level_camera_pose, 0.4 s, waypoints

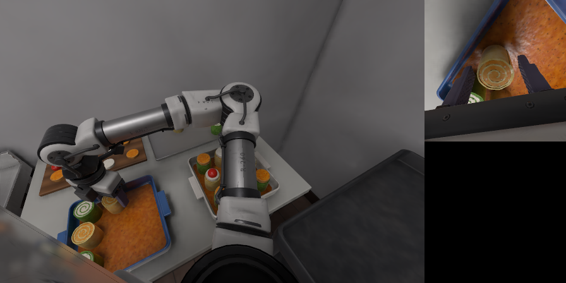R -286 458 222, 0 100 -1, 98 0 -22, 66. Base. Head 22 45. Camera 510, 0 71 71, 100 0 0
R429614306500600499598500478066 B500500500 E500500

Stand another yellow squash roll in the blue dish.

R430606311500600499598500478066
